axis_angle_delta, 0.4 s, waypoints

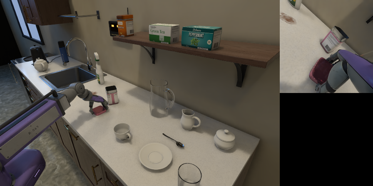R 325 551 16, 0 0 -100, 71 70 0, 76, tips 16 3 122, 21 94 122, 4 94 123, -13 92 119, -28 91 104. Camera 657 -359 619, -5 88 -47, 100 3 -5

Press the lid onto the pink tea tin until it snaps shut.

position: 0.0 0.0 0.9; gripper: 6.1; thumb: 0.2 4.0 -0.7; index: 0.0 -2.2 0.2; middle: 0.1 -1.4 -0.1; ring: 0.1 -0.6 0.0; little: 0.0 -0.2 0.1
